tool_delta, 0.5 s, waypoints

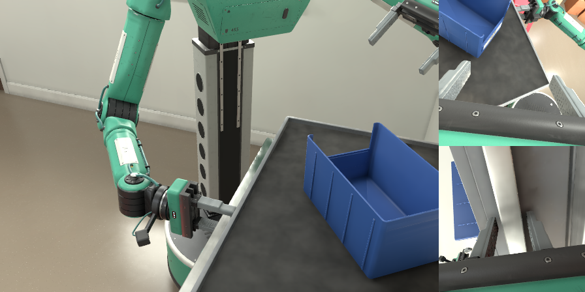R 14 591 625, 93 0 -37, 0 100 0, 40. L 346 330 816, -66 66 -35, -60 -19 78, 110. Camera 657, -1 56 83, 100 1 0

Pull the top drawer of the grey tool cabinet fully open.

R500499500500500500460 L500500500
